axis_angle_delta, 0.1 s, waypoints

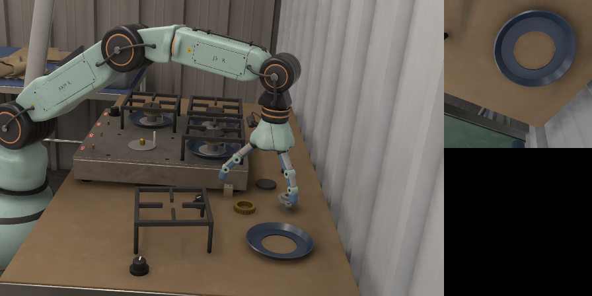R 574 -200 150, -1 0 -100, 100 0 -1, 142, tips 0 -99 136, 85 49 136, -85 49 136. Base. Camera 456 -1279 659, 1 93 -37, 100 2 7

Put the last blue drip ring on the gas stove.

position: 2.7 -0.7 -4.4; rotation: -0.15 -0.90 -0.42 0.6; thumb: 0.0 0.0 0.1; index: 0.0 0.0 0.0; middle: 0.0 0.0 0.0
base: 0.0 0.0 0.0
